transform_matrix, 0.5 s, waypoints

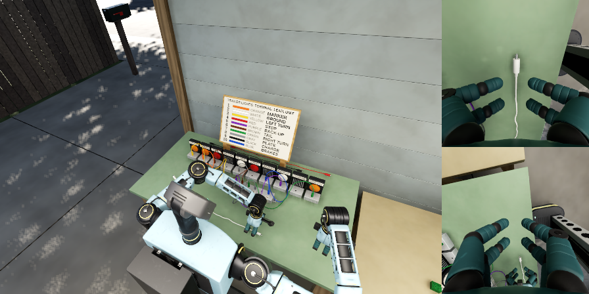R 327 -422 195, 0 0 -100, -98 18 0, 19, tips 19 -18 131, 19 18 131, -19 18 131, -19 -18 131. L 357 -112 45, 1 6 -100, -100 4 -1, 32, tips 19 24 109, 19 -24 109, -19 -24 109, -19 24 109. Base. Camera -218 -344 1154, 63 41 -66, 48 -87 -9
right matrix: -0.179 -0.984 0.001 0.327 -0.984 0.179 -0.001 -0.422 0.001 -0.001 -1.000 0.195; gripper: 0.019; thumb: 0.019 -0.018 0.131; index: 0.019 0.018 0.131; middle: -0.019 0.018 0.131; ring: -0.019 -0.018 0.131
left matrix: -0.040 -0.999 0.009 0.357 -0.997 0.041 0.064 -0.112 -0.065 -0.006 -0.998 0.045; gripper: 0.032; thumb: 0.019 0.024 0.109; index: 0.019 -0.024 0.109; middle: -0.019 -0.024 0.109; ring: -0.019 0.024 0.109
base: 0.000 0.000 0.000

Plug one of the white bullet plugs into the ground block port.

right matrix: -0.179 -0.984 0.001 0.327 -0.984 0.179 -0.003 -0.422 0.002 -0.002 -1.000 0.195; thumb: 0.019 -0.017 0.131; index: 0.019 0.017 0.131
left matrix: -0.040 -0.999 0.007 0.358 -0.997 0.041 0.067 -0.112 -0.068 -0.004 -0.998 0.054; gripper: 0.038; thumb: 0.019 0.031 0.116; index: 0.019 -0.031 0.116; middle: -0.019 -0.030 0.116; ring: -0.019 0.030 0.116
